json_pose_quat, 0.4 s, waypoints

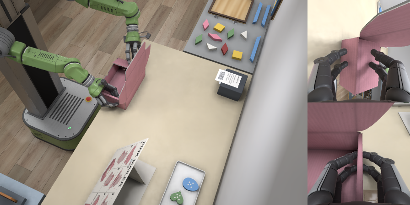R 547 -119 33, 76 3 -64, 4 -100 0, 4, tips 19 -6 144, 18 14 144, -18 13 144, -18 -8 142. L 545 104 81, 40 -73 -56, 1 -60 80, 56, tips 18 36 147, 18 -36 146, -18 -36 146, -18 35 146. Base. Camera 971 -721 1179, -19 50 -85, 92 39 2
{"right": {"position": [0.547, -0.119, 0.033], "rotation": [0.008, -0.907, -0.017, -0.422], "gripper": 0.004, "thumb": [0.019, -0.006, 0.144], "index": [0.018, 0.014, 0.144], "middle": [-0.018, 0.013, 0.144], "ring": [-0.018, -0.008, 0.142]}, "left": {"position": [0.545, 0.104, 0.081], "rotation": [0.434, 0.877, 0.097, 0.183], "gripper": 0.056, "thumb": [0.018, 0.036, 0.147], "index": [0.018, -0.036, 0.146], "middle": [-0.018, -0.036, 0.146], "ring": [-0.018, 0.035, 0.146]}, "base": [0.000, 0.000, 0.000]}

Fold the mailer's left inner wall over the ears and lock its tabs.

{"right": {"position": [0.544, -0.121, 0.026], "rotation": [0.009, -0.904, -0.017, -0.427], "gripper": 0.000, "thumb": [0.019, 0.004, 0.139], "index": [0.018, 0.003, 0.140], "middle": [-0.018, 0.000, 0.139], "ring": [-0.018, 0.002, 0.138]}, "left": {"position": [0.550, 0.096, 0.080], "rotation": [0.365, 0.906, 0.084, 0.196], "gripper": 0.057, "thumb": [0.018, 0.037, 0.147], "index": [0.018, -0.036, 0.147], "ring": [-0.018, 0.037, 0.147]}}
